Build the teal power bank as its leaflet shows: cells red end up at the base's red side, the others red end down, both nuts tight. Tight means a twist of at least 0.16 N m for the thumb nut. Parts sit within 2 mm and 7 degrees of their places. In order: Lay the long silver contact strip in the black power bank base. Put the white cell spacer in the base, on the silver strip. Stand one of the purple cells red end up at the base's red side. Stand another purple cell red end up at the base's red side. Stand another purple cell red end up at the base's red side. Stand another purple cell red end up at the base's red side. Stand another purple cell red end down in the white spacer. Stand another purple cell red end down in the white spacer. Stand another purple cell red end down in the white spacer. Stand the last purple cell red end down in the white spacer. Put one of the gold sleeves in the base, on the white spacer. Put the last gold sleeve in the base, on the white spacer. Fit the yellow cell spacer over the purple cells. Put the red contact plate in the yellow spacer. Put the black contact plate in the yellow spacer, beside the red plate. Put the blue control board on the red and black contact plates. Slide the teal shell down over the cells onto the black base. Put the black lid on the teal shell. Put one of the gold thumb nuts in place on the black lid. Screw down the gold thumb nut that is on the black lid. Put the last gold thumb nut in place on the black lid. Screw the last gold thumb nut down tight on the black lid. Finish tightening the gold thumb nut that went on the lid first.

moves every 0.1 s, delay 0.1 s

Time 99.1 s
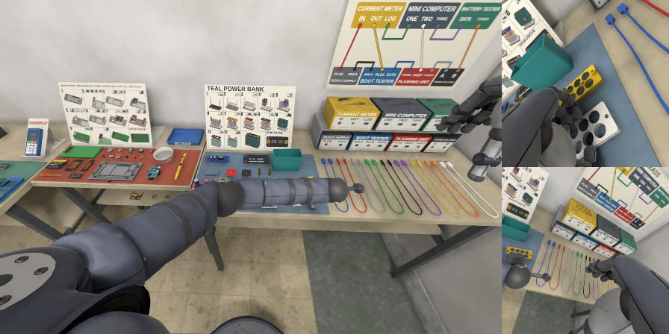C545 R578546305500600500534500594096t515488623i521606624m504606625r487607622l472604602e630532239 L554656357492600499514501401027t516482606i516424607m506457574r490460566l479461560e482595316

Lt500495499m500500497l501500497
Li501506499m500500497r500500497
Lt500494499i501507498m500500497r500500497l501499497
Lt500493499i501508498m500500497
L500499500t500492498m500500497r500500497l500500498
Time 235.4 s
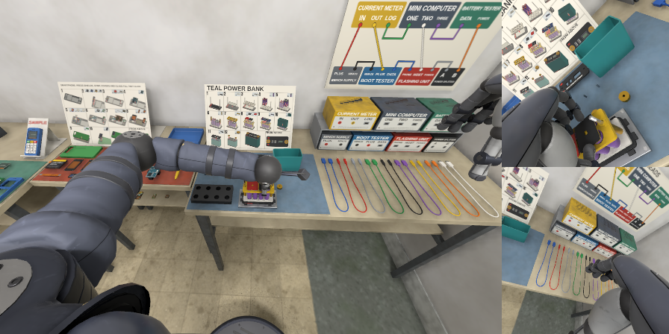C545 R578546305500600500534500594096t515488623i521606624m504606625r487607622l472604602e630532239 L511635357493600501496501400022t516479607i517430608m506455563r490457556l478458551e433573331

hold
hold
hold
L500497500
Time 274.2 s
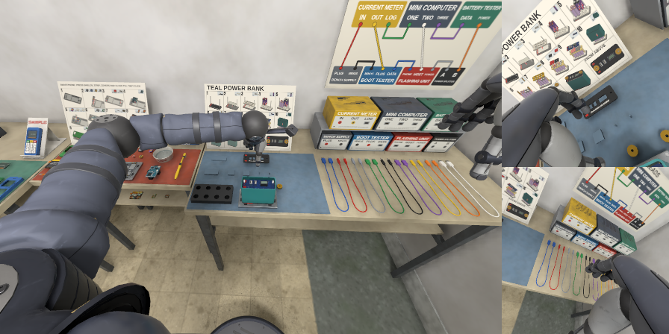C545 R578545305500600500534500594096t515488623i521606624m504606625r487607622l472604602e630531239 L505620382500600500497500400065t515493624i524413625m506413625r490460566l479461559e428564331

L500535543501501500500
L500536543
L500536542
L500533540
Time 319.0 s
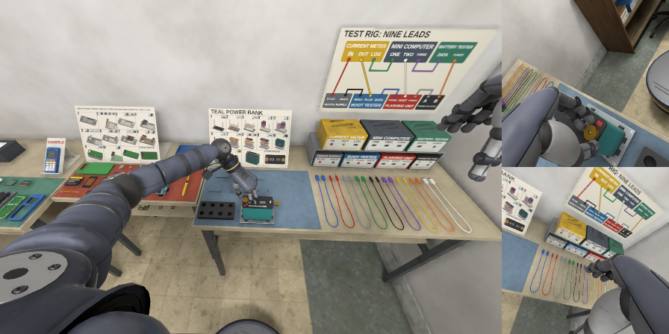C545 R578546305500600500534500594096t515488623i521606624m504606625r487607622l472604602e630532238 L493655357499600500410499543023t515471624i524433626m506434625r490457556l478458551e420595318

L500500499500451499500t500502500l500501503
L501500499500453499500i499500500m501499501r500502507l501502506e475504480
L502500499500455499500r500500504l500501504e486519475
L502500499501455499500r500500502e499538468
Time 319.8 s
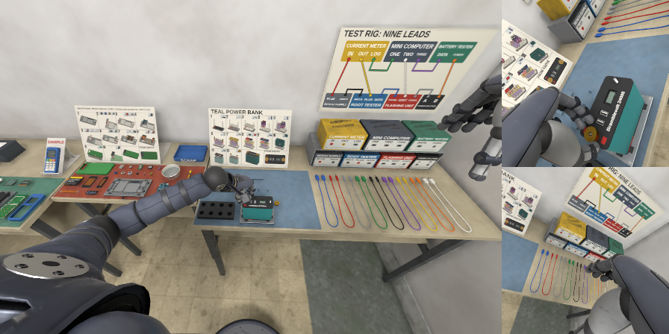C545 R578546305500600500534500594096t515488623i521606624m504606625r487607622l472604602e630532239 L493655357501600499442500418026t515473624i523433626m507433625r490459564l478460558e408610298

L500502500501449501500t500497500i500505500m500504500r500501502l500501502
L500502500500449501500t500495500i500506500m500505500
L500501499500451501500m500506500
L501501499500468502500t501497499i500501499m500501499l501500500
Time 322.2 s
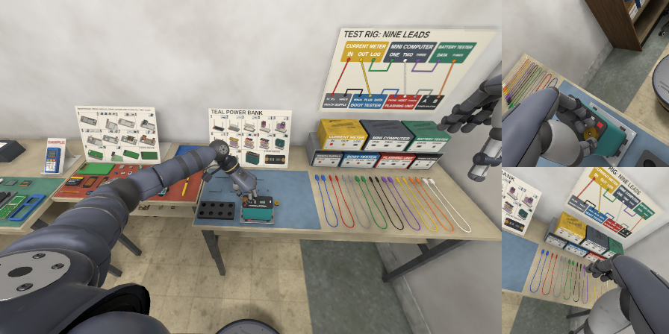C545 R578546305500600500534500594096t515488623i521606624m504606625r487607622l472604602e630532239 L493655357500600501417500555013t515467624i523439625m506439624r490457556l478459551e418597317

L501501500499548500500
L500501500500536501500t499493498i499506498m500503499
L500501500500513501500t500497500i500502500m500501500
L500501500500491501500t500501500i500499500m500499500
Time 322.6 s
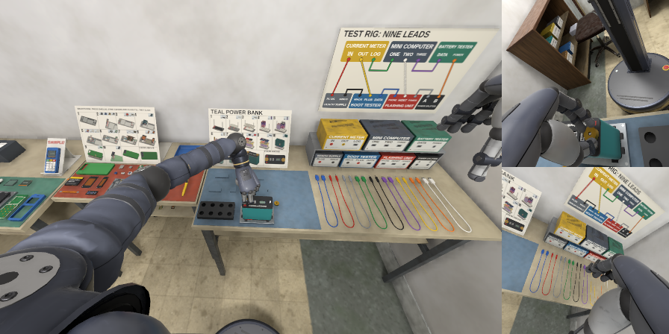C545 R578546305500600500534500594096t515488623i521606624m504606625r487607622l472604602e629532239 L493655357500600500463500593013t514467624i523439625m506439624r490457556l478459551e436593324

L500501500500470500500t500502500i500498500m500498500e473505492
L500500500500457500500t500503500i500497500m500497500
L500499500500451499500t500503500i499497500m500496500
L500499500500449499500
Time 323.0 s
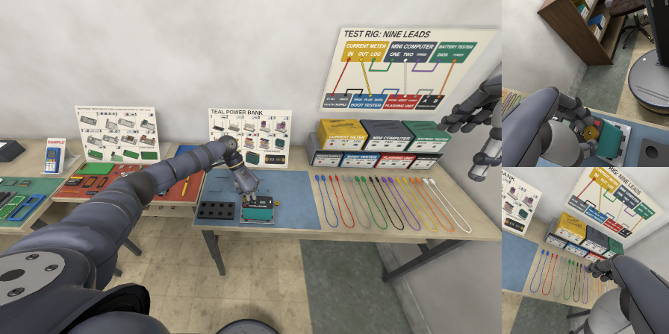C545 R578546305500600500534500594096t515488623i521606624m504606625r487607622l472604602e630532238 L493655357499600500424499565019t514470624i524436626m506436625r490457556l478459551e427595321

L500500499500449500500m500499500
L500500499500450500500e462498480
L501500499500451499500e471505478
L501500499500452499500t501501500i501499500r500502503l500501502e484523470
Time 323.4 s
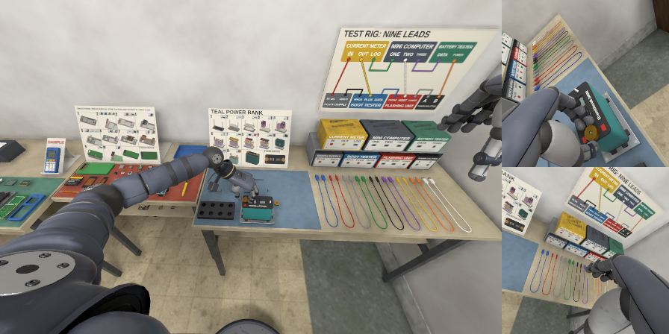C545 R578546305500600500534500594096t515488623i521606624m504606625r487607622l472604602e630532239 L493655357499600500401499488022t514472624i523434625m506434625r490457556l478459551e407597309

L502500499501451499500t501502500m500499500r500502506l500502505e500541462
L500500500501450500500r500501504l500501504e510542463
L499500500500449501500i500499500r500500503
L500500500500449501500m501499501r500500502l501500502
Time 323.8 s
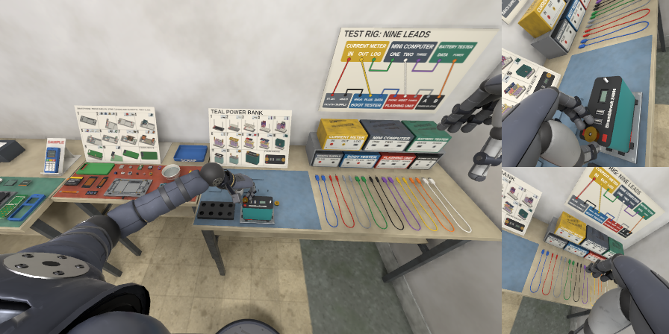C545 R578546305500600500534500594096t515488623i521606624m504606625r487607622l472604602e630532239 L493655357500600499427500432025t515473624i524433625m506433625r490459561l478460555e408610298

L501501500501449501500
L500502501501449501500t500498500i500503500m500501500r500501504l501501504
L500502500500449501500t500496500i500505500m500505500r500501504
L500501499500450501500i500505500m500505500
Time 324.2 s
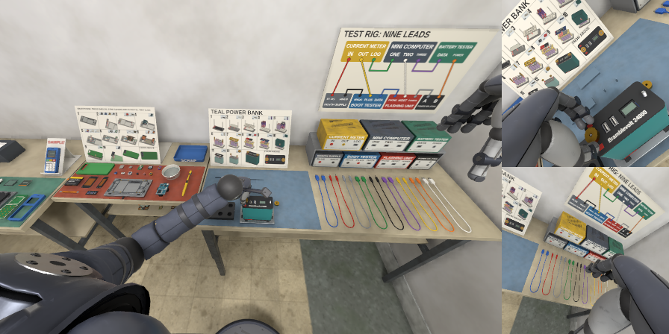C545 R578546305500600500534500594096t515488623i521606624m504606625r487607622l472604602e630532238 L493655357501600500492500400024t515473624i524434625m506433625r490460564l479461558e421623290

L501500499500465502500t500501500i500504500m500505500
L501500500500485502500t501497499i500501499m500500499r500500499
Lt501493498i500502498m500501498r500500498l500500498
Lt502485497i499506498m500505498r500500497
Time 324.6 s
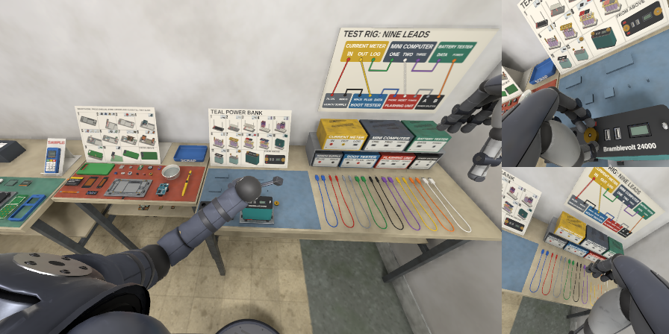C545 R578546305500600500534500594096t515488623i521606624m504606625r487607622l472604602e629532239 L493655357500600500532500405018t515471624i524439625m506438625r490460566l479461560e436628288

Lt502485497r500500497l501500497
Lt501487497r500500497
L500501500500502500500t500490497r500500497l501499497
L499502501500521500500t500496499i500502500m500501499r500500497
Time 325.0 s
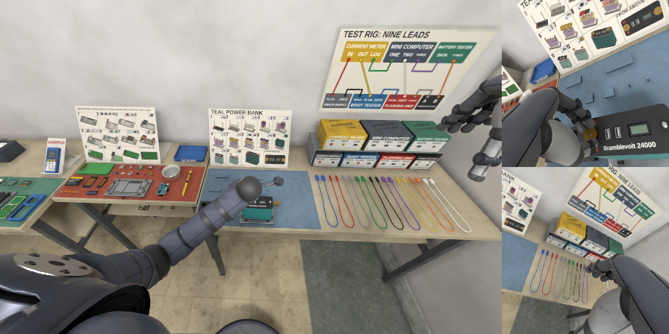C545 R578546305500600500534500594096t515488623i521606624m504606625r487607622l472604602e630532239 L493655357500600500532500405013t515468624i523440625m507439625r490460562l479461557e437628288

L499502501499543500500r500499498
L499502500499554500500i500501500l500499499e444478511
L499502500500557500500
L499502500500556499500
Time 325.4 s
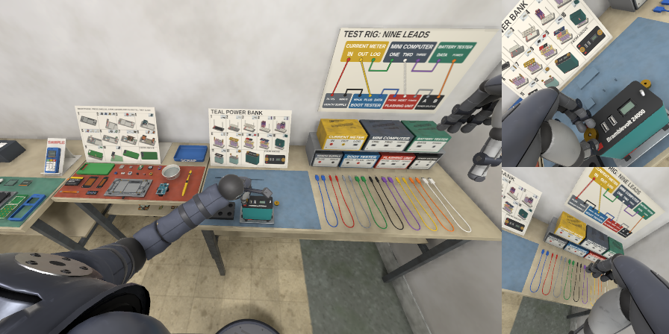C545 R578546305500600500534500594096t515488623i521606624m504606625r487607622l472604602e630532239 L494655357499600500472500404015t516469624i524440625m507439624r490459560l479460554e422623290

L499501500499555499500
L499501501499553499500
L500501501500551499500e489466528
L499502500500550499500e498464533
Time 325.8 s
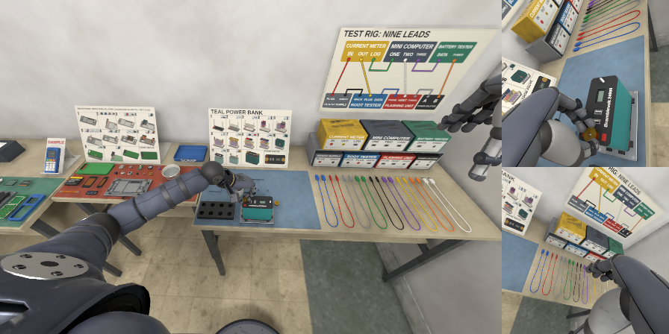C545 R578546305500600500534500594096t515488623i521606624m504606625r487607622l472604602e630532239 L493655357499600500408499461015t516469624i524440625m507439624r490459560l479459554e407605303

L499501501500549499500t498495498r500500501
L499501502499550499500
L500502501499554499500
L500501501500556500500
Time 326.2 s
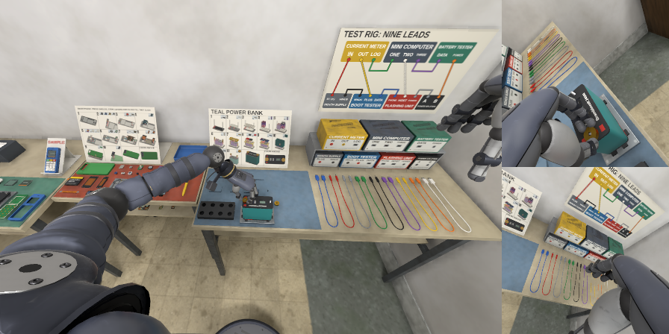C545 R578546305500600500534500594096t515488623i521606624m504606625r487607622l472604602e630532239 L493655357500600500403500523015t516468623i524439625m507438624r490459560l479459554e412599311

L500501501500557500500e549488528
L500501501499554500500
L500500501499545500500e542485519
L500500500500530500500t499498500m500501500
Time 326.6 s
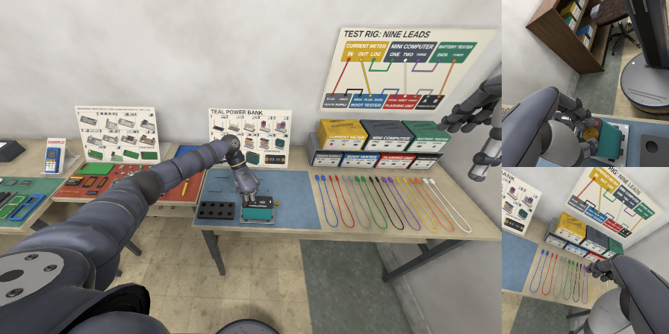C545 R578546305500600500534500594096t515488623i521606624m504606625r487607622l472604602e630532239 L493655357500600500448500585015t515468623i524439625m507438624r491459561l479459554e431595322

L500501500500507500500t500499500i500501500
L500501500500484501500t500501500i500499500m500499500
L500500500500465500500t500502500i500497500m500497500
L500500500500454500500t500503500i500497500m500497500e457508484
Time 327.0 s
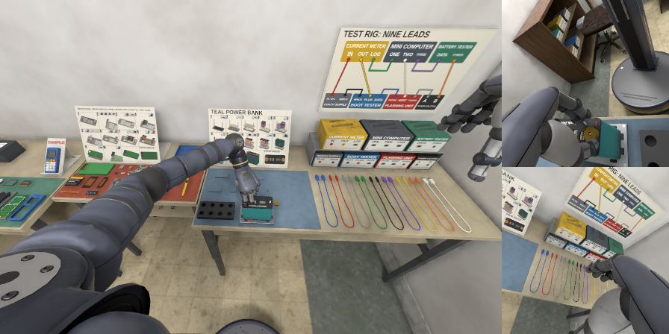C545 R578546305500600500534500594096t515488623i521606624m504606625r487607622l472604602e630532239 L493655357500600500447499585017t515469624i524438625m507437625r490459561l479459554e434594324

L499499500500450500500
L500499500500449499500t500501500i500499500
L501499500500449499500
L501499499500450499500
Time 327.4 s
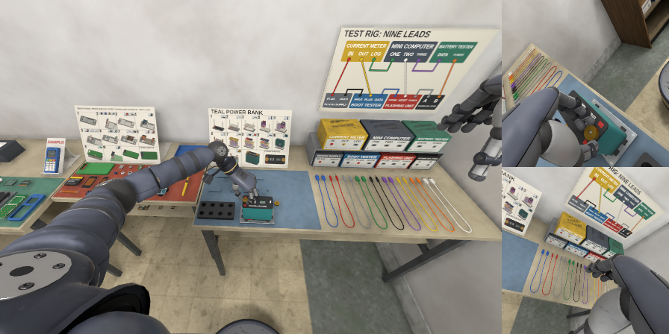C545 R578546305500600500534500594096t515488623i521606624m504606625r487607622l472604602e630532238 L493655357499600500404499528022t515471624i524435626m507434625r491459561l479459554e416597315

L501499499500451499500e474510475
L501500499501451499500i500499500e488528468
L501500499501451500500t500501500i500498500m500499500r500500502l500501502e503542462
L500500500501450500500r500501504l500500503e513541465
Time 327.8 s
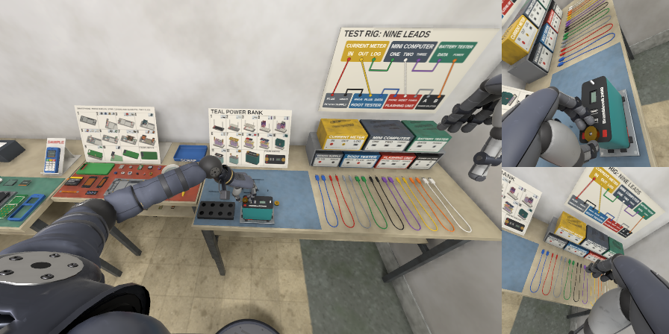C545 R578546305500600500534500594096t515488623i521606624m504606625r487607622l472604602e630532238 L493655357500600500409500458022t515471624i524435625m507434625r491459561l479459554e406602305

L500500500500449500500t500502501r500500504
L500500500500449500500i500499500m500499501l500500502
L501501501501449501500r499500502
L501502500501449501500t500495500i500505500m500504501l500501502
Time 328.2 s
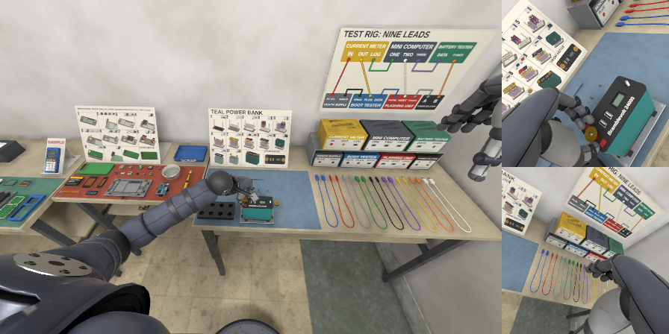C545 R578546305500600500534500594096t515488623i521606624m504606625r487607622l472604602e630532239 L493655357501600499462500408026t515473624i524433625m507433625r491459565l479460558e414618293

L501501500500449501500t500494500m500505500l500501502
L500500499500454501500i500506500m500506500
L501499499500472502500t501496499i499500499m499501499
L501500500500489502500t502492497i499501498m499501498r500500498l501500498
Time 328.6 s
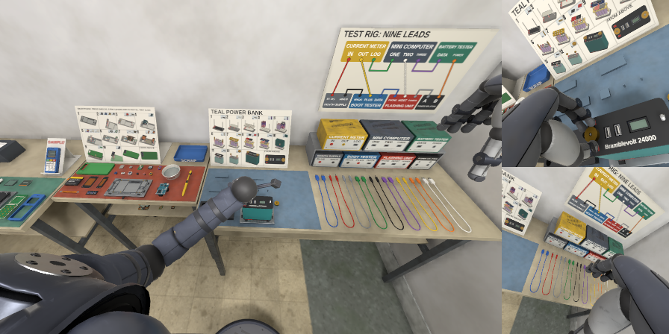C545 R578546305500600500534500594096t515488623i521606624m504606625r487607622l472604602e630532239 L493655357501600500528500404017t513470625i524438626m507438626r490460566l478461560e433628288

Lt503487496i499503498m499503497r500500497
Li499504499l501500497
Lt502488497i499505499m500505499r500500497l501500497
Lt502491498m500503500r500500497
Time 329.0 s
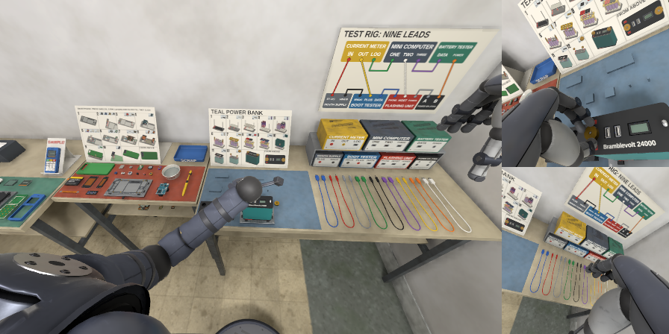C545 R578546305500600500534500594096t515488623i521606624m504606625r487607622l472604602e630532239 L493655357500600500532500405014t514467624i523438625m506439624r490460563l479461556e438628288

L500501501500506500500t501497500i500502500m500500501l500500498
L500502501499526500500t502496499r500499498l500499498e470493503
L500502501499545500500l500499499
L499501500500555500500
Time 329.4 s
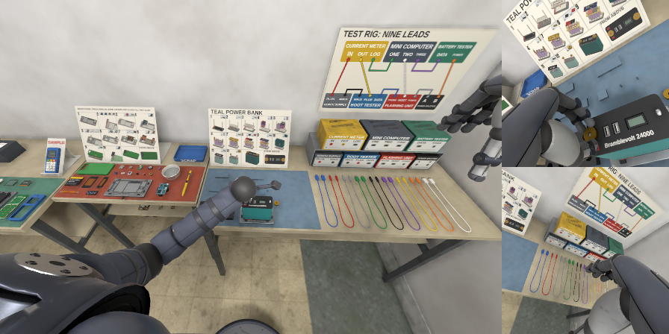C545 R578546305500600500534500594096t515488623i521606624m504606625r487607622l472604602e629532239 L493655357499600500498500400015t515469624i523438625m506439624r490460560l479460554e427625289

L499501500500557499500t499494498r500499500
L499501500500556499500t498492498i500504499m501502500
L500501501499554499500t497491498m501502499r500499499
L500501501499552499500t497490498i499505499m500503499r500499498l500500499
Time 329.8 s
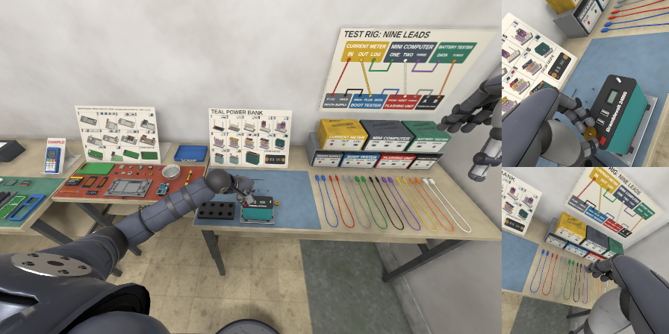C545 R578546305500600500534500594096t515488623i521606624m504606625r487607622l472604602e630532239 L493655357499600500433499426014t516468624i524438625m506439625r490459560l479460554e412616294

L500501501500551499500t498489497i499505499m500504499e490464531
L500501501500550499500t499488496i499505498m500505498r500499498l500499498e499463535
L499501502499549499500t500486496i499506498r500499498
L499501501499551499500
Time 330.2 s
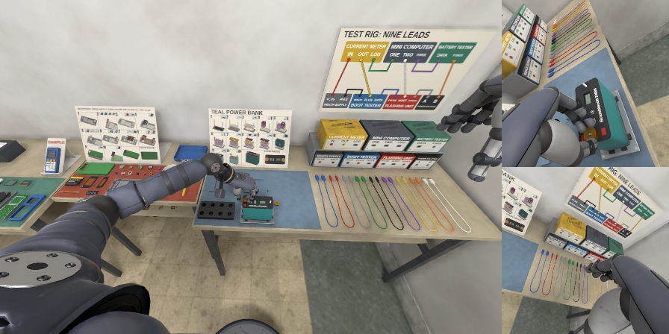C545 R578546305500600500534500594096t515488623i521606624m504606625r487607622l472604602e630532239 L493655357499600500400499499013t515467624i524439625m506439625r490458558l478459552e410599310

L500501501499554499500t499489497m500506498l500500499
L501501501500556500500t498495499i499505499m500505499
L501502500500557500500t498496499i499504499m500504499r500500501l501501501
L500501500499553500500r500501502l501501502e548484524
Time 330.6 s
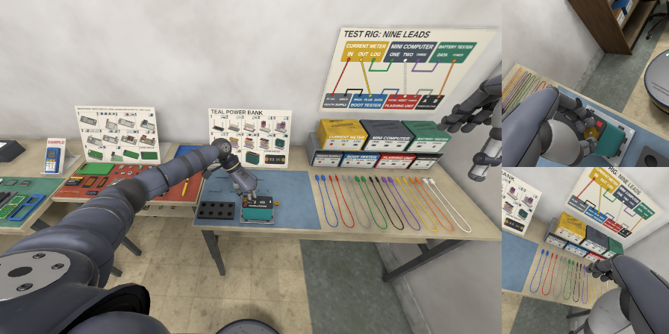C545 R578546305500600500534500594096t515488623i521606624m504606625r487607622l472604602e630532239 L493655357500600501430499571014t515467624i524439625m507439625r490457557l478459552e427597320

L500501500499543500500
L500501500499525501500t499497499i500502499m500502499
L500501500500502501500t500499500i500501500m500501500r500499499l500500499
L499501500500480500500t500501500i500499500m500498500
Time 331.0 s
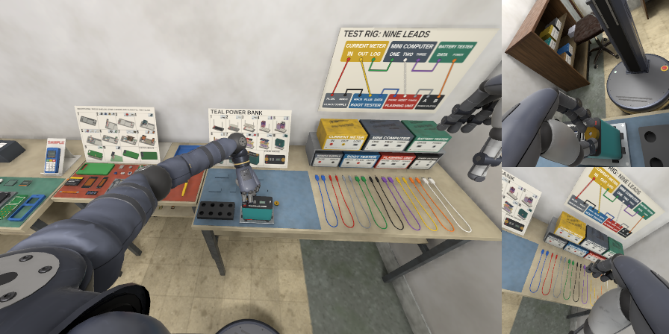C545 R578546305500600500534500594096t515488623i521606624m504606625r487607622l472604602e629532239 L493655357500600500462500592014t515468624i524438625m506439625r490458559l479460553e437593324

L499500500500463500500t500503500i500497500m500497500e465507488
L499500500500454500500t500504500i500496500m500496500r500500499l500499499
L500499500500451500500t500505500i500495500m500496500r500501501l500500501
L500500499500450500500i500497500l500501504
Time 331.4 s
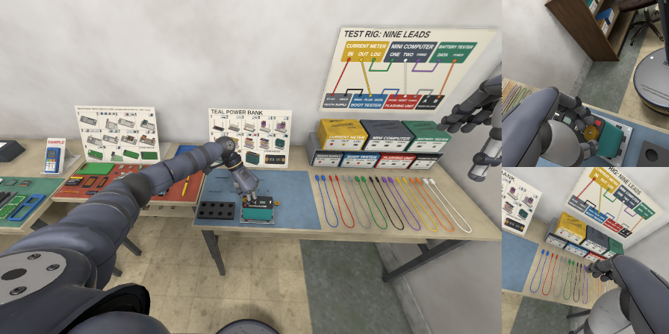C545 R578546305500600500534500594096t515488623i521606624m504606625r487607622l472604602e630532238 L493655357499600500420499560021t515471624i524435625m506435625r490458557l478459552e425596320

L501500499500450499500t500502500r500503504l500501503
L500501499500450499500r500501506
L501500499500451499500t501500500i499500500l501501503e474507477
L501499499501460499500e486516476
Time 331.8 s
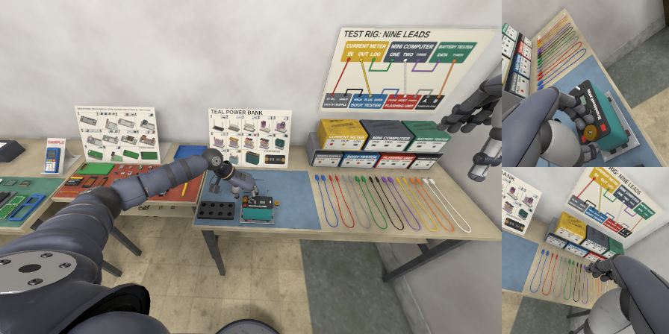C545 R578546305500600500534500594096t515488623i521606624m504606625r487607622l472604602e630532239 L493656357499600499402499482026t514474624i524433625m506433625r491460563l478460556e407599308

L501499500501478499500r500500502
L501500500500492499500l500500502
hold
hold
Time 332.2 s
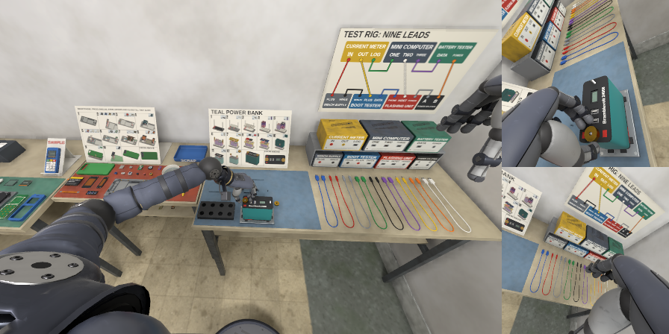C545 R578546305500600500534500594096t515488623i521606624m504606625r487607622l472604602e630532239 L493656357500600500407500463026t515474624i523433625m506433625r491460565l479461558e406602304

L498502500503501495500
L497503499504501490500t500496500i500504500m500504500r499500501
L497503499503500492500t500495500m500505500
L498501500t500495500i500505500m500505500
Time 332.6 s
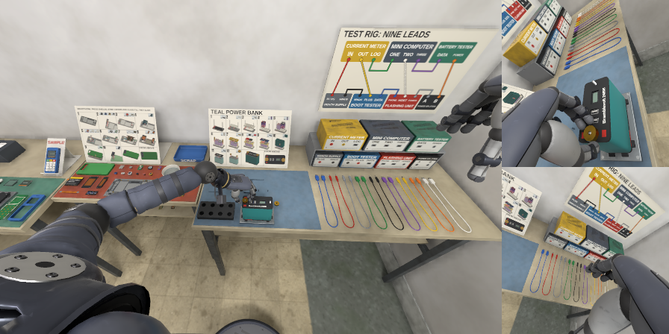C545 R578546305500600500534500594096t515488623i521606624m504606625r487607622l472604602e630532239 L493657357510599503407510464020t515471624i523435625m506436625r490460566l479461559e402603301

Lt500496500i501500500m500505500
Lt500496500m500505500
Lt500494498i499504499m500503499
Lt502481493i498511497m499508496r500500497l500499498
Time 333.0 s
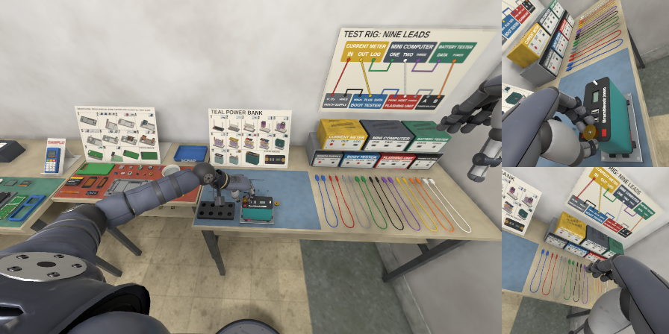C545 R578546305500600500534500594096t515488623i521606624m504606625r487607622l472604602e630532238 L492657357510599504408511464016t515469625i524435625m507439626r490460566l479461559e402603301

Lt502478492i498512497m499509495l501500497
L500500500500501500500t502476491i498513496m499510495l501499497
L500500500500507500500t502476490i498514495m500511494r500500497l501499498
L500500501500514500500t502475490i498514495m500512495l501499498
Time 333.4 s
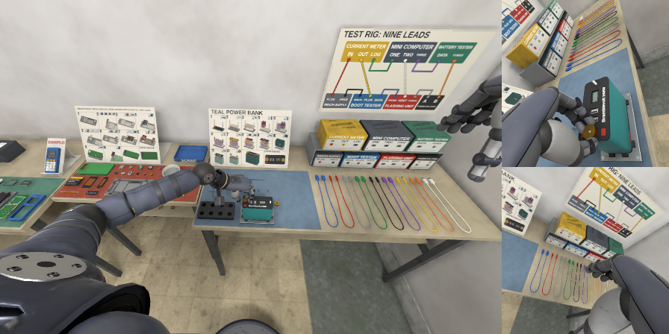C545 R578546305500600500534500594096t515488623i521606624m504606625r487607622l472604602e630532239 L493657357510599504407511465013t515466624i524437625m506440625r490460563l479460556e402603301

L501500501500517500500r500500497l500500498
L501499501500518500500m499511495r500500497l500500498
L500500501500518500500t501473489i497515495l500500498
L500500501500518500500t501472488i497516495m499512494r500499497l500499498
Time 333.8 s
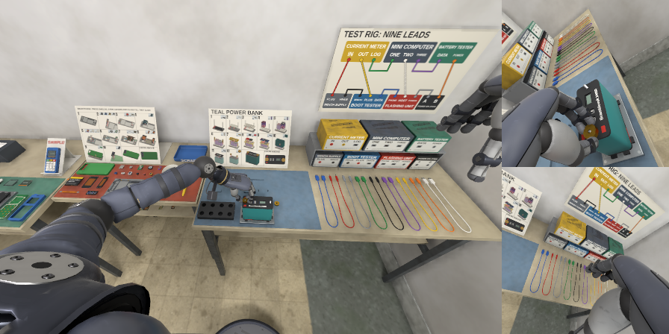C545 R578546305500600500534500594096t515488623i521606624m504606625r487607622l472604602e630532238 L493657357511599501401511492012t517466624i525437625m505441625r490460559l479460554e406602305

L500499501500518500500t501470487i497517494m500513494l500499498
L501499501500518500500t502467484i496519493m500514493r500499498
L501499501500517500500t502466483i496520492m500515492r500499498l500499499
L501499501500517500500l500499499
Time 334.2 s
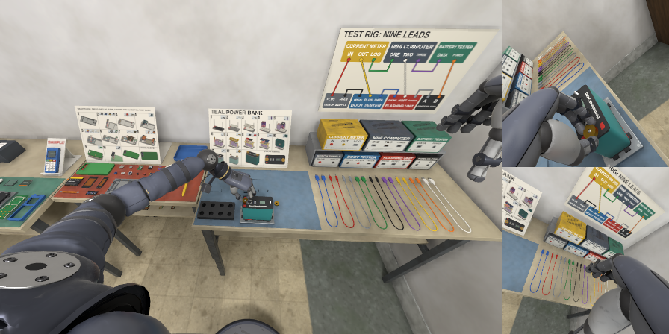C545 R578546305500600500534500594096t515488623i521606624m504606625r487607622l472604602e630532238 L493657357510599498402511518011t517465624i525437626m505442625r490459557l478459552e412602309

L501499501500518500500t501467483r500499499
L501499501500518500500
L501499501500518500500
L501499501500518500500
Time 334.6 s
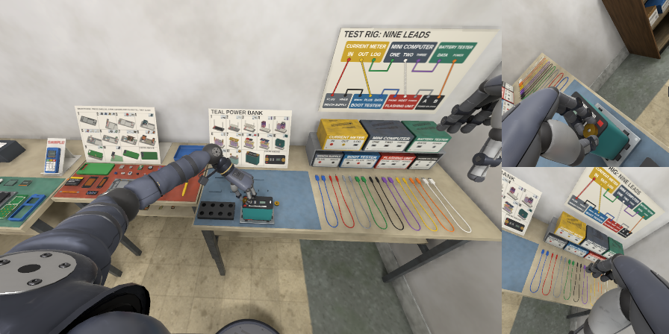C545 R578546305500600500534500594096t515488623i521606624m504606625r487607622l472604602e630532238 L493657358510599495410511543010t518465624i526437626m505442624r490458556l478458551e419601314

L501499501500518500500t499468484r500499500
L501499501500516500500
L501499500500510500500
Lt498475489i496516494m501511495
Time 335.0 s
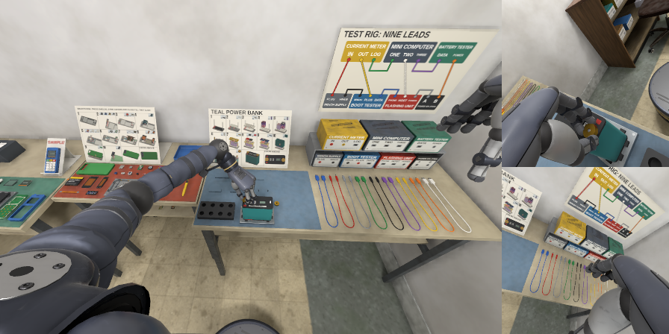C545 R578546305500600500534500594096t515488623i521606624m504606625r487607622l472604602e630532238 L493657358509599493422511561010t518465624i526437626m504442624r490457556l478458551e426600317

L501499500501501501500t498491497i498505498m501504498
Lt499501500i500499500m500499500
L500499499t499502500i500498500m499498500
Lt499502500i501497500m499497500
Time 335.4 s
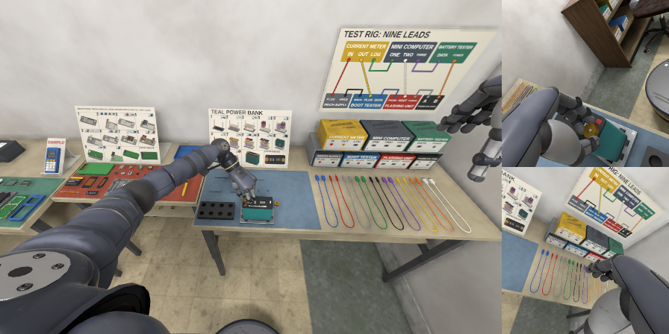C545 R578546305500600500534500594096t515488623i521606624m504606625r487607622l472604602e630532239 L493657358508599494422510562014t519467624i525435626m505441625r490457556l478458551e426600318

Lt499502500i500497500m500496500
Lm500497500
Li500501500
Lt499504500i500499500m500497500r500501501l500501501
Lt498504500i499500500m501497500r500500503l500500503
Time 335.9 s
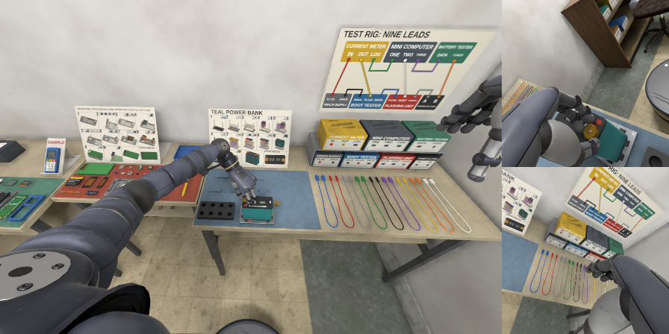C545 R578546305500600500534500594096t515488623i521606624m504606625r487607622l472604602e630532239 L493657358508599494422510562020t518469624i526433626m504437625r490457556l478458551e426600318

Lm501497500r500501504l500501504
Lt498502500m501498500r500503505l501502506
Li499501499r500502506
L500498499m501499500l500501502
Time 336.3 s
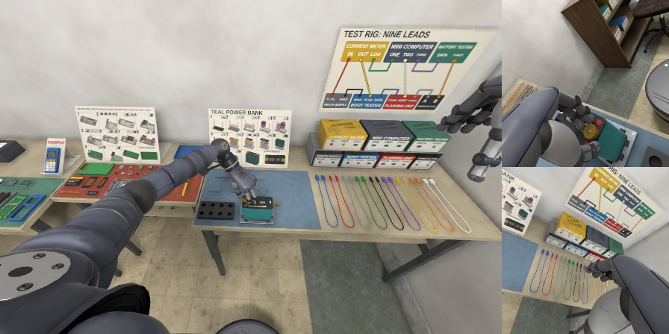C545 R578546305500600500534500594096t515488623i521606624m504606625r487607622l472604602e630532238 L493657358508599494422510562026t516473624i525432626m505433625r490460561l478460556e426600317

L500497499i499500500r500499503l500500502
L500497499r500500502
hold
hold
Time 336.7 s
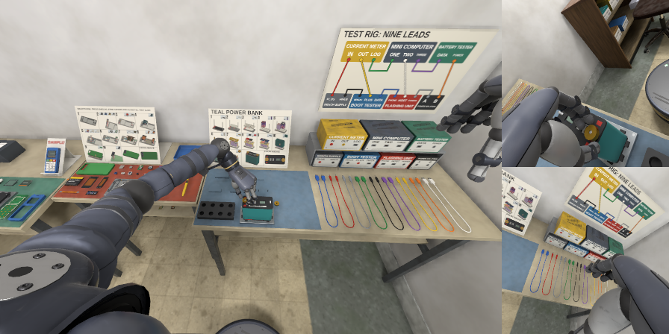C545 R578546305500600500534500594096t515488623i521606624m504606625r487607622l472604602e630532238 L493656357508599494422510562026t516474624i524432626m506433625r490460565l478460559e426600317

Ll501501501
L500500500500499500500
L500500500500493500500
L499500500500486500500
L499500499500483500500
